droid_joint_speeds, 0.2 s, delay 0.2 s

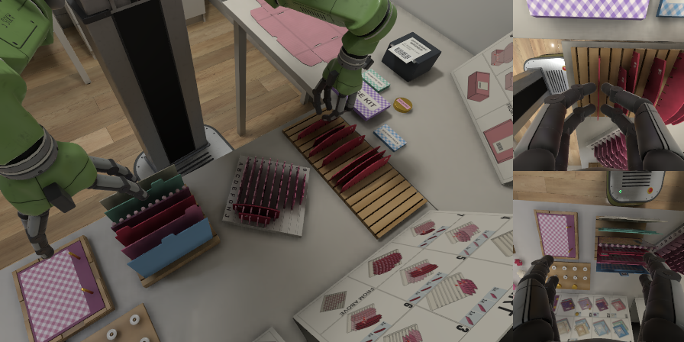R joints 19 -26 86 48 127 138 19, 453 -323 230, 0 0 -100, 0 100 0, 126, tips 18 -74 147, 18 74 147, -18 74 147, -18 -74 147. L joints 12 -14 42 68 47 -121 -155, 448 247 74, -1 -11 -99, 100 -9 0, 6, tips 19 11 147, 18 -11 146, -18 -11 146, -18 11 147. Torso joints 838. Base. Camera 737 -251 654, -38 35 -86, 62 78 4

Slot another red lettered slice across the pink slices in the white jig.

[0.00, 0.01, 0.00, 0.00, 0.00, 0.00, 0.00, 0.00, 0.000, 0.000, 0.000, 0.000, 0.000, 0.000, 0.000, 0.000, 0.000, 0.000, 0.000, 0.000, 0.00, 0.01, -0.02, -0.01, -0.02, 0.03, -0.02, 0.95, 0.000, 0.000, 0.000, 0.000, 0.000, 0.000, 0.000, 0.000, 0.000, 0.000, 0.000, 0.000, 0.000, 0.000, 0.000, 0.00]
